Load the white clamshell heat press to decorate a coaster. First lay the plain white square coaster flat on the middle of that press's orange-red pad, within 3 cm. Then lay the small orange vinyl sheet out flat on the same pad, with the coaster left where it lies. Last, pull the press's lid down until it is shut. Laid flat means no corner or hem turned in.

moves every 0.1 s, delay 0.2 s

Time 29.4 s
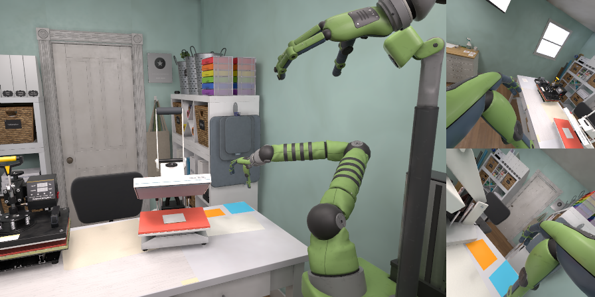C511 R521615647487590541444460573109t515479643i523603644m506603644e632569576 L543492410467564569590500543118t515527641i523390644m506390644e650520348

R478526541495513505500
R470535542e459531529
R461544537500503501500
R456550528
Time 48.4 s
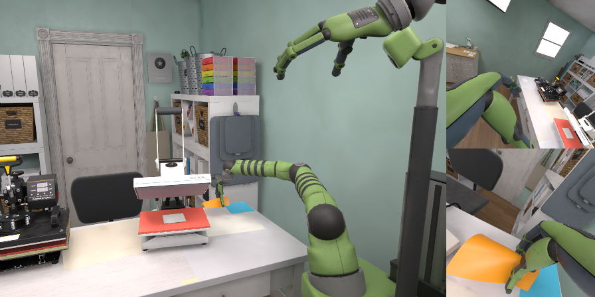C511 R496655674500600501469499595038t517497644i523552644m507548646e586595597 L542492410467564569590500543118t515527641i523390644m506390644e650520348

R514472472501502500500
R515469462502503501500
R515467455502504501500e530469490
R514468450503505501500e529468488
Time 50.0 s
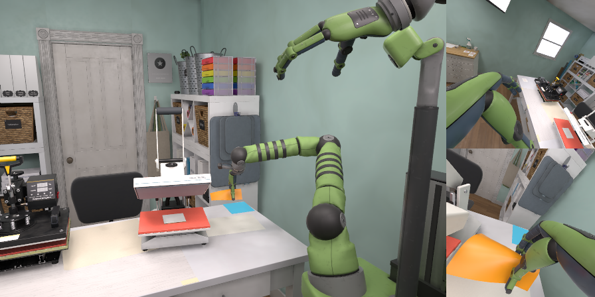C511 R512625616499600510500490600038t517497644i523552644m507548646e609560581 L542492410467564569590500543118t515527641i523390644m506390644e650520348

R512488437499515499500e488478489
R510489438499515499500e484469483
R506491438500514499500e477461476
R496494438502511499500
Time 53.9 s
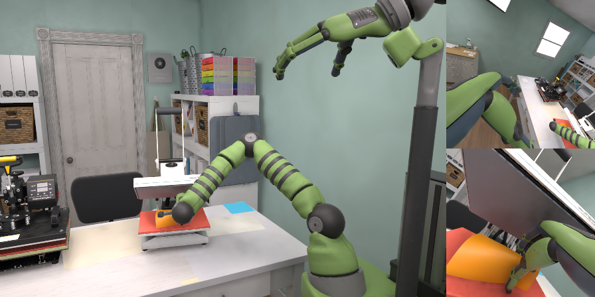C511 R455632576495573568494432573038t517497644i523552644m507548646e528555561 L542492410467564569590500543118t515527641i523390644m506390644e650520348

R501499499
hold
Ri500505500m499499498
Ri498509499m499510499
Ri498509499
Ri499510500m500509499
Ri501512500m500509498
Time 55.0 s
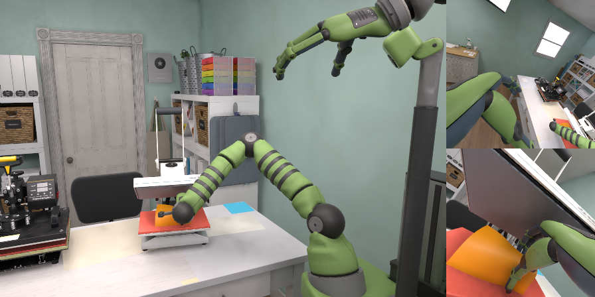C511 R455632576495573568494432573057t517498645i522574644m506566644e528555561 L542492410467564569590500543118t515527641i523390644m506390644e650520348

Rm500510500
hold
Rt500499500
hold
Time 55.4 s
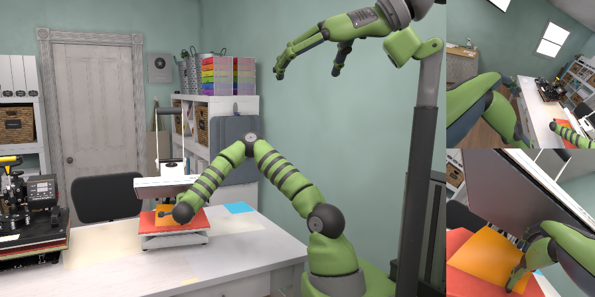C511 R455632576495573568494432573069t517498645i523583644m506581644e528555561 L542492410467564569590500543118t515527641i523390644m506390644e650520348

hold
hold
R504496491500496500500t498504500i500496500m500496500
R507493481500492500500
R514486466499488500500t498505501
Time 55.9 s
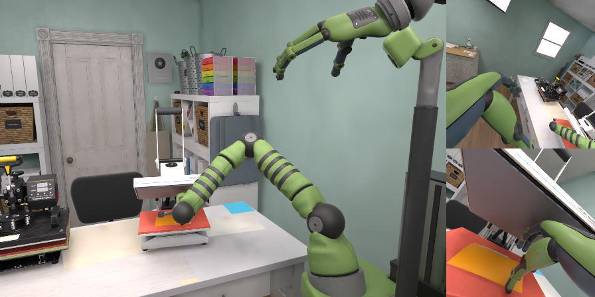C511 R455632576495573568494432573070t517497645i523583644m506582644e528555561 L542492410467564569590500543118t515527641i523390644m506390644e650520348

R520479453498486500500t499503501i500497500m500498500e517470485
R526467444497488499500t500501500i500499500m501500500e523460478
R530456442496491499500e529453470
R527442449495494498500e540444463
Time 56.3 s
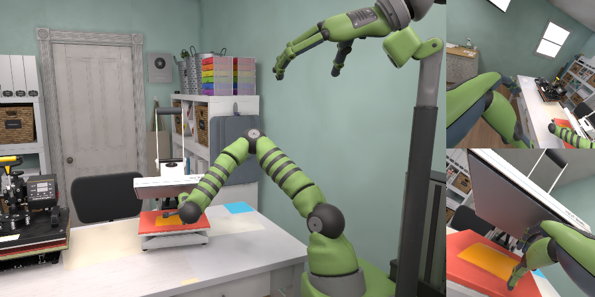C511 R459628566486574566485433572060t515503646i523578644m506578644e533546557 L542492410467564569590500543118t515527641i523390644m506390644e650520348

R522431460494496498500e553437454
R513429475494497498500m499500500e559438446
R506433486495498498500e560443437
R501438494496498498500e558449426
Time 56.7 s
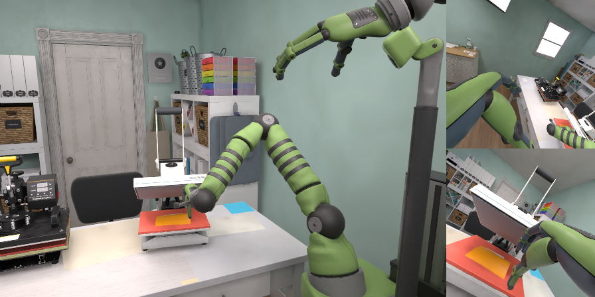C511 R466610550483577561479437575060t515503645i523578644m507579644e547528544 L542492410467564569590500543118t515527641i523390644m506390644e650520348

R497434501496497498500e557456418
R493424507496497499500e555464415
R489415514496496500500e548476429
R486410521495497500500e536487451
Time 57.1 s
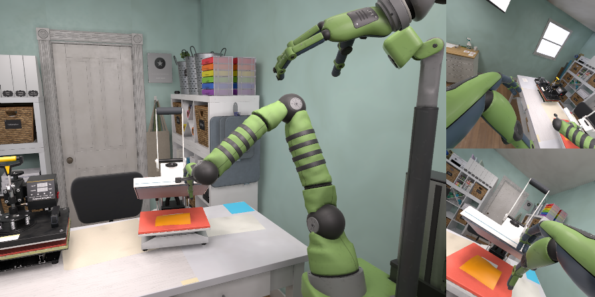C511 R466590548484581557475441577060t515503645i523578644m506579644e565513520 L542492410467564569590500543118t515527641i523390644m506390644e650520348

R483411527496497500500e521494476
R481414532497497500500e508499496
R480417537498497500500e497501510
R479420542e487505522
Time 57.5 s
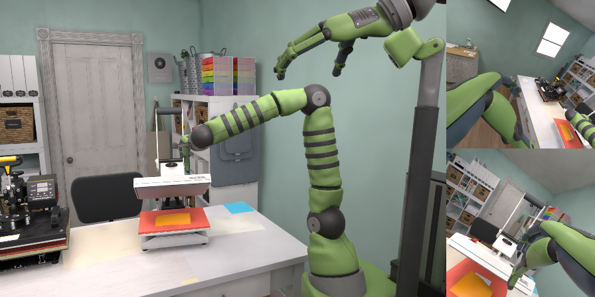C511 R462567553483584552473445579060t515503645i523578644m506579644e573510509 L542492409467564569590500543118t515527641i523390644m506390644e650520348

R478424547e478508532
R476427551
R475433557
R475439564
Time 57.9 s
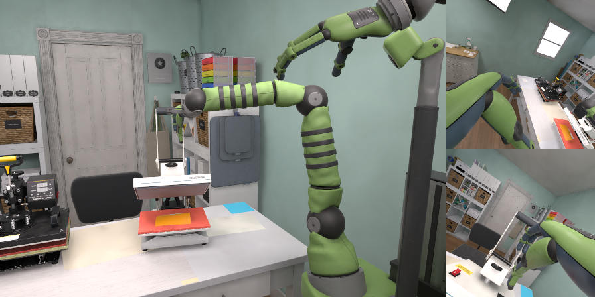C511 R454538567482585550471447580060t515503645i523578644m506579644e568512517 L542492410467564569590500543118t515527641i523390644m506390644e650520348

R477454568e452534559
R479470568e453534549
R483491557e465527533
R486509544e479519521
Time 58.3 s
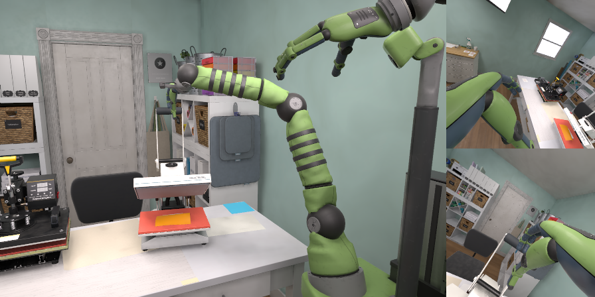C511 R446519586482585549470447580060t515503645i523578644m506579644e553521536 L542492410467564569590500543118t515527641i523390644m506390644e650520348

R490522532e493510514
R492528524e500505509
R495528518
R496526514
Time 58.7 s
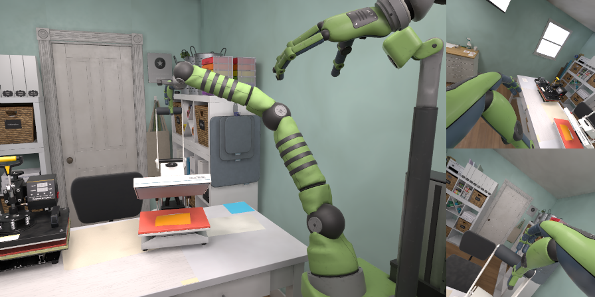C511 R442522601482585550471447580060t515503645i523578644m506579644e548526542 L542492410467564569590500543118t515527641i523390644m506390644e650520348

R498519509
R499511505499500500500
hold
hold
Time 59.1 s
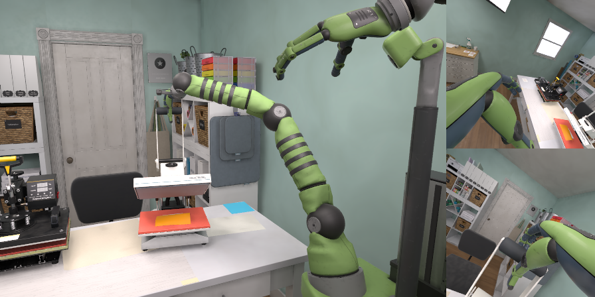C511 R440530605482585550471447579060t515503645i523578644m506579644e549527543 L542492410467564569590500543118t515527641i523390644m506390644e650520348

hold
hold
Rt500504501i500496500m500496500
Rt500510501i500490500m500490500
Rt500512501i500488500m500488500
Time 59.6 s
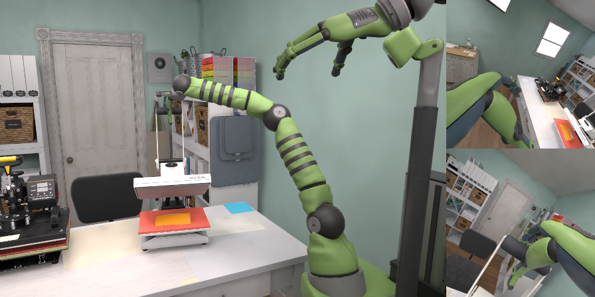C511 R440531605482585549471447580058t515504646i523577644m506578644e549527544 L542492410467564569590500543118t515527641i523390644m506390644e650520348

Rt500511501i500488500m500488500
Rt500512500i500487500m500488500
Rt500501500i500499499m500500499
Rt500509501i499497498m500501499
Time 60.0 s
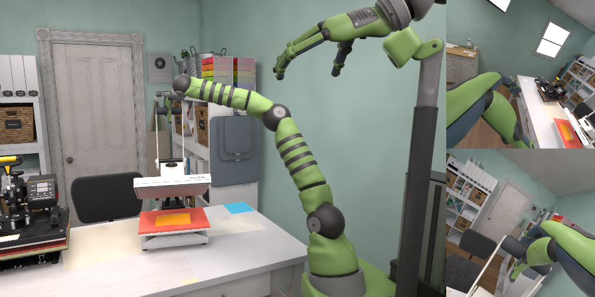C511 R440531605482585549471447580030t515517647i523561644m506562644e549527544 L542492410467564569590500543118t515527641i523390644m506390644e650520348

Rt501522500i498491495m500498497
Rt502537498i498482492m500491496
Rt502534497i498486494
R502497500t502534495i498483494m500492498
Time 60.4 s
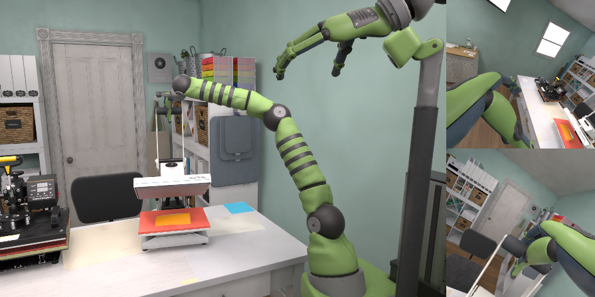C511 R440531605482585549471447580017t515525648i522556641m506559641e549527543 L542492410467564569590500543118t515527641i523390644m506390644e650520348

R503497498501500500500
R504499495502500501500t502530495i498482494m500497500
R505502488504500501500t503529495
R506505481505499501500
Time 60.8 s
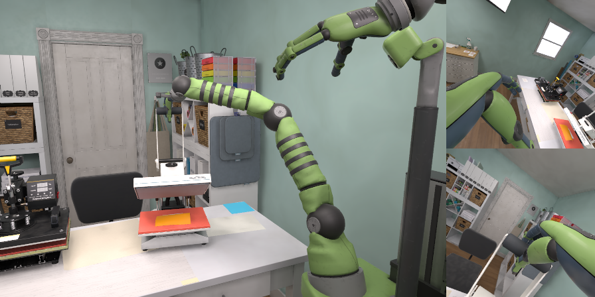C511 R440532605482584551471446579010t515530648i522558642m506551639e550526543 L542492410467564569590500543118t515527641i523390644m506390644e650520348

R507510472507499501500t502525496i498480493m500499500
R509514465508499502500t501520497i497479493m500499500
R510517461510499502500t501516498i497480494m500499500
R510520460511499502500t501512498i498482495m500501500 L502499498
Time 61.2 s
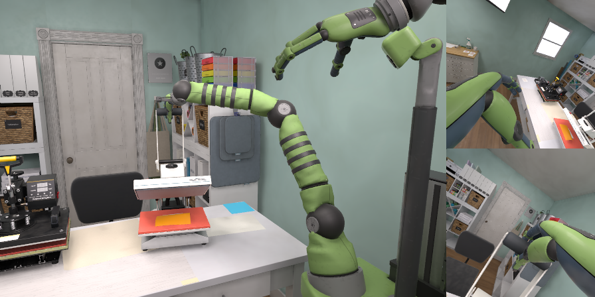C511 R441534600481580556473440576007t515535648i523563643m506552640e555522538 L542492410467564569590500543118t515527641i523390644m506390644e650520348

R510521460511499502500t501511498
R510523460511499502500
R510524461511499502500
R509526461511499502500
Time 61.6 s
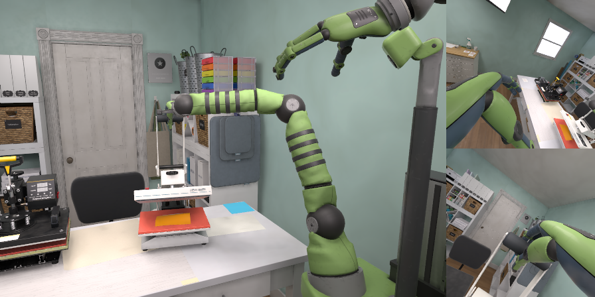C511 R444541589479573565474431568011t516532647i523563643m506553640e560517530 L542492410467564569590500543118t515527641i523390644m506390644e650520348

R509527463511499502500 L502500499
R509527465511499502500
R508526467511499502500t500513499i497480494
R508525470510499502500
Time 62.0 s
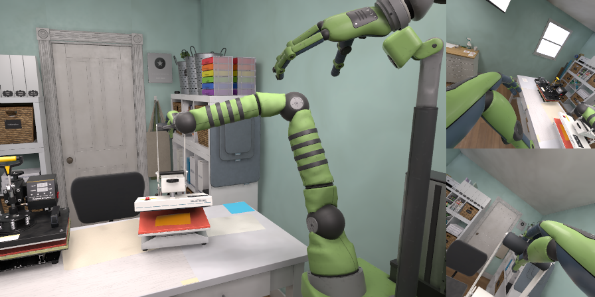C511 R446549579477564573476423559011t516532647i523563643m506553640e561516528 L542492410467564569590500543118t515527641i523390644m506390644e650520348

R507524472509499501500i497479493
R507523474508499501500t501517498i497478492m500499500e489507513
R506521477508499501500t501522497i497477491m500498499e488508514
R506519480507499501500t501524496i497477491e487509513
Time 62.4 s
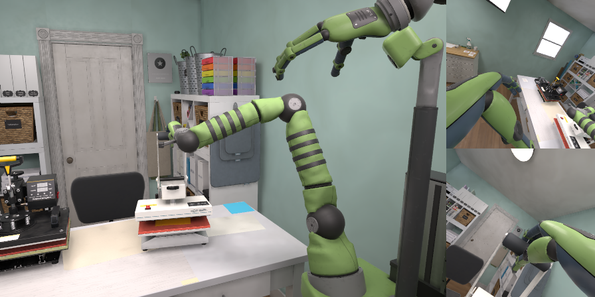C511 R447556571475555580478417551011t515531648i523560642m506553640e558518532 L542492410467564569590500543118t515527641i523390644m506390644e650520348

R505517483506500501500e488509512
R505513486505500501500t501525496e489509511
R504505493504500502500t502535495i499486495
R504504494503500501500 L503499501
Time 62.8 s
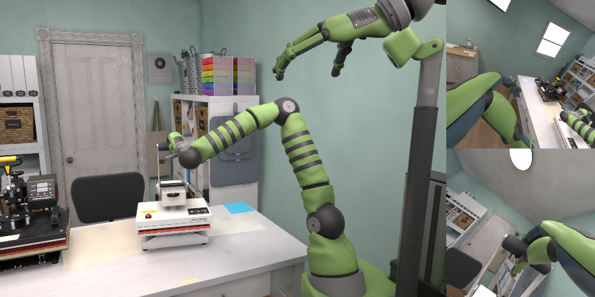C511 R448563565474549583478413544013t515525648i522554640m506551639e554522536 L542492409467564569590500543118t515527641i523390644m506390644e650520348

R503503495i498484494
R503501496t502529495i497480492
R502499497
Rt501526496i497481493
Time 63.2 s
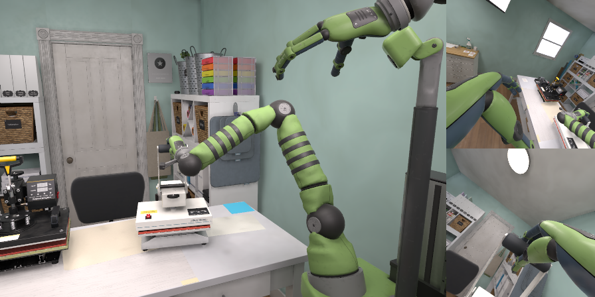C511 R449565564474546585480411542010t515530648i523559642m506551639e551524539 L542492410467564569590500543118t515527641i523390644m506390644e650520348

Rt501525496
Rt501524497i498481494
Rt502523497i498480493
Rt502520497i498482493
R503497497t500508499i499491497
R503497496t499499500i499500500
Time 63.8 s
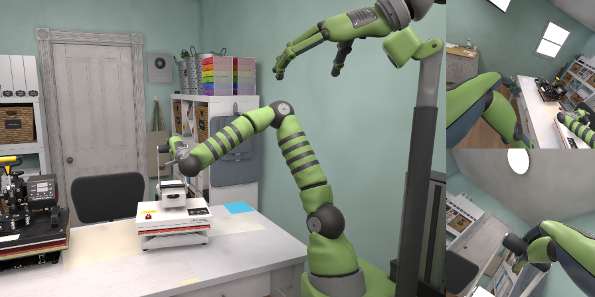C511 R449565564474546585480412542010t515530648i522560642m506551639e551524539 L542492410467564569590500543118t515527641i523390644m506390644e650520348

R503496495t500499500i500501500m500501500
R503496495t500499500i500501500m500502500
R503496495t500499500m500503500
R503496495t500498500i500502500m500504500
R503496495t500486499i500510500m500514502
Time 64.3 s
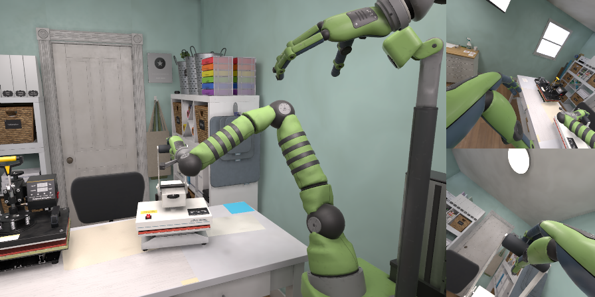C511 R449565564474547585479412542017t515526648i522563643m506554640e552523539 L542492410467564569590500543118t515527641i523390644m506390644e650520348

R503496495t500477497i500518500m500522503
R503497495t500475497i500524500m500522503
R503498496i500515500m500520501
R503496493t500493499i501503501m500509501
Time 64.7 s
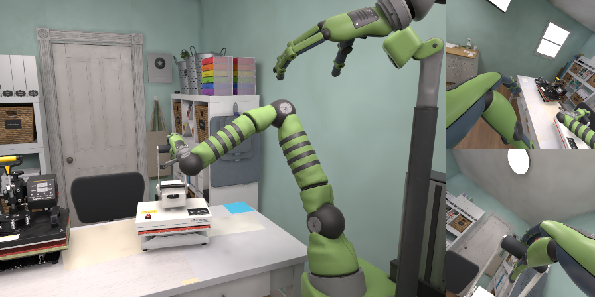C511 R449564562474547585479412542059t515505646i522582643m506576643e552523538 L542492410467564569590500543118t515527641i523390644m506390644e650520348

R505492487i501496500m500502500
R508487478i500496500
R512481468i500498500
R518475461
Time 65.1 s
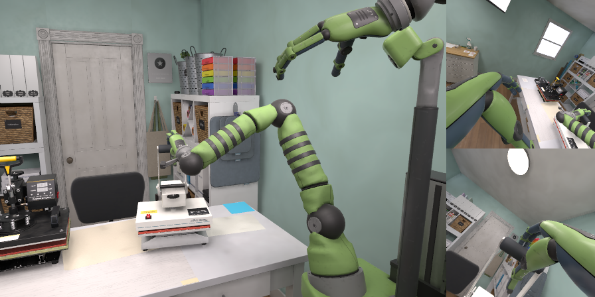C511 R450562560474546585479412542071t515498645i523585643m506585644e552523537 L542492410467564569590500543118t515527641i523390644m506390644e650520348

R523470457
R526468458
R528468461
R525472469
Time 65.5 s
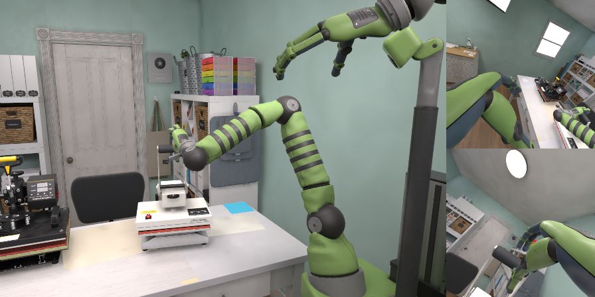C511 R456554546474546585479412542071t515498645i523584644m506584643e557518530 L542492410467564569590500543118t515527641i523390644m506390644e650520348

R520478477
R513486485
hold
hold
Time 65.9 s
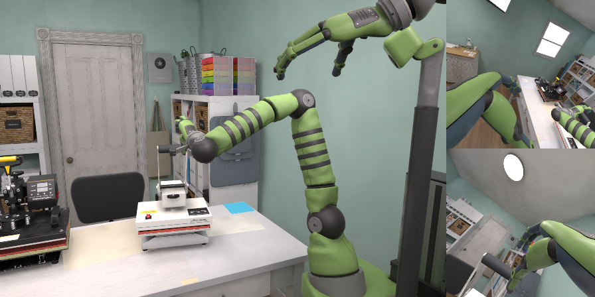C511 R463546537474546585479412542071t515498645i523584644m506584643e565513520 L542492409467564569590500543118t515527641i523390644m506390644e650520348

hold
hold
hold
hold
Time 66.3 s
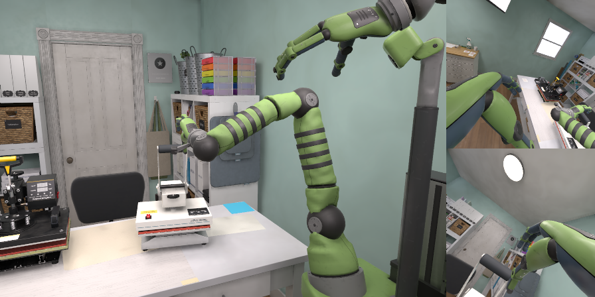C511 R463546537474546585479412542071t515498645i523584644m506584643e566513519 L542492410467564569590500543118t515527641i523390644m506390644e650520348

hold
R501500501
hold
hold
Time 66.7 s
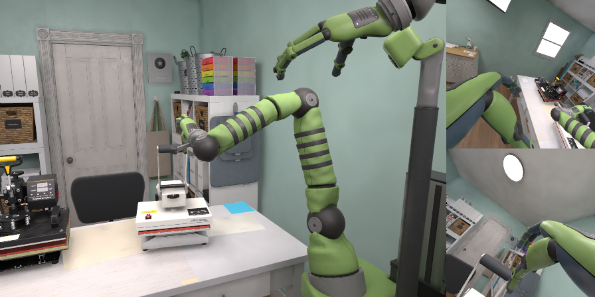C511 R463546537474547585479412542071t515498645i523584644m506584643e566513519 L542492410467564569590500543118t515527641i523390644m506390644e650520348

R501499501
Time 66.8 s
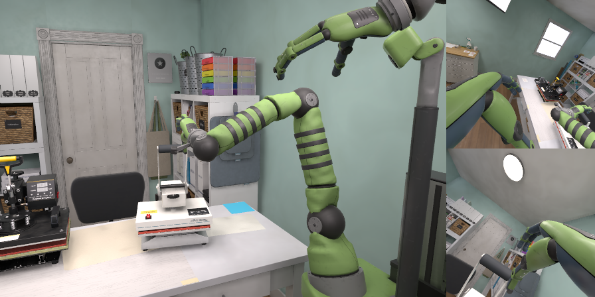C511 R463546537474547585479412542071t515498645i523584644m506584643e566513519 L542492410467564569590500543118t515527641i523390644m506390644e650520348

done
